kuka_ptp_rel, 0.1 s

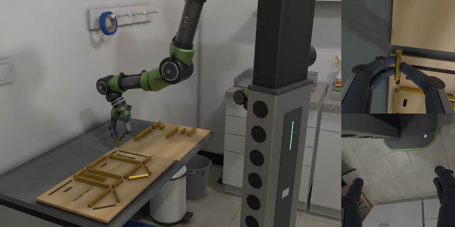R joints 0 -28 84 0 -112 0, 71 -221 804, -28 0 -96, 96 0 -28, 126, tips 0 -75 146, 12 74 147, -12 74 147. L joints 17 9 71 2 -113 4, 444 329 873, 11 4 -99, -93 -35 -11, 3, tips 0 10 144, 12 -11 146, -12 -10 146. Torso joints 827. Base. Camera -803 1182 1484, 69 -64 -32, -68 -73 -1

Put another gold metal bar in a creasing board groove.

L: PTP_REL {A1 1.69, A2 0.59, A3 -1.47, A4 -0.94, A5 0.61, A6 -1.79}
L: GRIP(0.1)
